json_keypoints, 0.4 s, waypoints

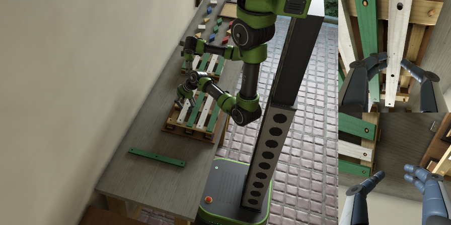R 430 -287 956, 0 0 -100, -35 94 0, 42, tips 0 -30 146, 12 29 147, -12 29 146. L 363 27 934, -4 -1 -100, 100 -3 -4, 25, tips 0 20 144, 12 -22 146, -12 -22 146. Base. Camera 60 1356 2231, 20 -68 -70, -96 -29 0
{"right": {"points": [429.4, -287.2, 1076.2, 440.3, -315.7, 956.2, 418.8, -258.1, 956.3], "thumb": [0.0, -29.9, 145.5], "index": [11.5, 28.8, 146.7], "middle": [-11.5, 28.6, 146.4]}, "left": {"points": [367.5, 27.9, 1053.8, 385.2, 25.8, 933.0, 340.0, 27.3, 934.8], "thumb": [0.0, 20.4, 143.8], "index": [11.5, -21.9, 146.1], "middle": [-11.5, -22.0, 145.9]}, "base": [0.0, 0.0, 0.000]}

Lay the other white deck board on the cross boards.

{"right": {"points": [429.3, -287.0, 1076.2, 440.2, -315.7, 956.2, 418.7, -257.9, 956.3], "thumb": [0.0, -29.6, 145.3], "index": [11.5, 28.7, 146.8], "middle": [-11.5, 28.0, 146.3]}, "left": {"points": [367.5, 28.2, 1042.6, 377.8, 26.2, 922.1, 347.5, 27.2, 923.3], "thumb": [0.0, -9.2, 129.3], "index": [11.5, 5.5, 135.1], "middle": [-11.5, 4.4, 134.9]}, "base": [0.0, 0.1, 0.000]}
